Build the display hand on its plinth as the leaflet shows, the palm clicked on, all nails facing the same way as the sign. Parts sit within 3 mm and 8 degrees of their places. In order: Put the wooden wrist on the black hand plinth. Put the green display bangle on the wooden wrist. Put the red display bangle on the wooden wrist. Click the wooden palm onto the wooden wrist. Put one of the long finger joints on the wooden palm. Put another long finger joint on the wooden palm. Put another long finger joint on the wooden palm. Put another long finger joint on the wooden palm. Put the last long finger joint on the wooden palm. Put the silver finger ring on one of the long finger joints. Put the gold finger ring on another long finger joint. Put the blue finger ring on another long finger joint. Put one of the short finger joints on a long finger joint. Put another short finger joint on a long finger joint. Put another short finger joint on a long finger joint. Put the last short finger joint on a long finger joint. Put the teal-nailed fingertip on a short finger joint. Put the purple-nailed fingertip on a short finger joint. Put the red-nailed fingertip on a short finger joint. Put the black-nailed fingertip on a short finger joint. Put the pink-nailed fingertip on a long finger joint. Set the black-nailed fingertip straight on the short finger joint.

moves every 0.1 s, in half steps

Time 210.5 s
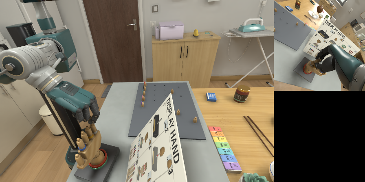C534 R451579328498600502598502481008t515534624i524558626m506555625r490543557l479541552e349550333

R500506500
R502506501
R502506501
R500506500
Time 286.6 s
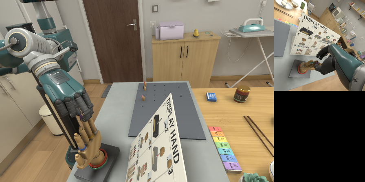C534 R450570324503600494581494441025t515527624i523567625m507567625r490540566l478539560e348542334

R519460554502498501500
R531496580502494501500
R537524595502492501500e553510485
R538532599500490500500
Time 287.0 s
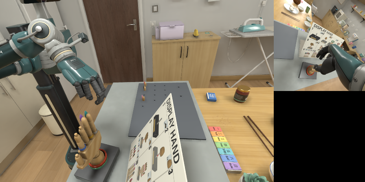C534 R457569342503600494583495445025t515527624i524567625m507567625r490540566l478539560e358542331

R538534597502490501500
R538532597502490501500
R537534598502490501500
R535534600502490501500e587518494
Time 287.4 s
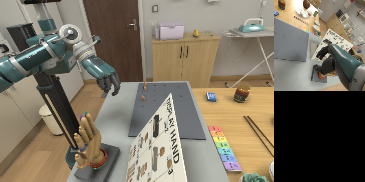C534 R465576363502600495587496451025t515527624i524567625m507567625r490540566l478539560e375546328

R535534597502490501500e592520501
R535534597502490501500e597524507
R534534598502490501500
R534534598500490500500e602532523
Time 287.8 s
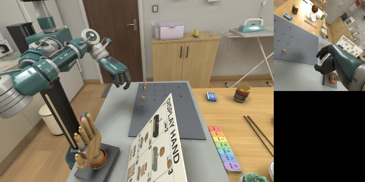C534 R473584383501600497591497458025t515527624i524567625m507567625r490540566l478539560e398552330

R534534598500490500500e599532533
R535530597501490498500e597532541
R534534598502490501500
R534532595502490501500
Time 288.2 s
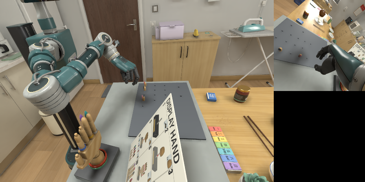C534 R481591404501600498593498464025t515527624i524567625m507567625r490540566l478539560e421560339

R534532598503488500500
R532534597502490501500
R534534595500490500500
R534534595501490498500e561522567
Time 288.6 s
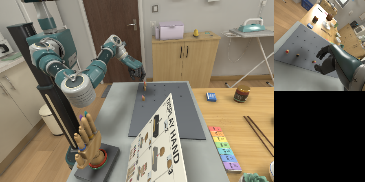C534 R489599424500600498596499472025t515527624i524567625m507567625r490540566l478539560e438567353

R532534597503490500500e554518568
R532532597502490501500
R532534594500490500500
R532540588501494498500
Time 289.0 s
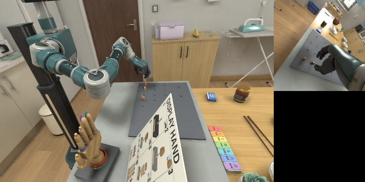C534 R497606445499600499598500479026t515527624i524567625m507567625r490540566l478539560e450571370

R525542569501496498500
R513546540
R504536517
R499518504
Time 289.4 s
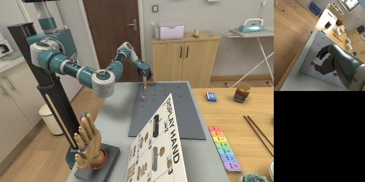C534 R500615452500600500598500480026t515527624i524567625m507567625r490540566l478539560e453576378

hold
hold
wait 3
R496498502
hold
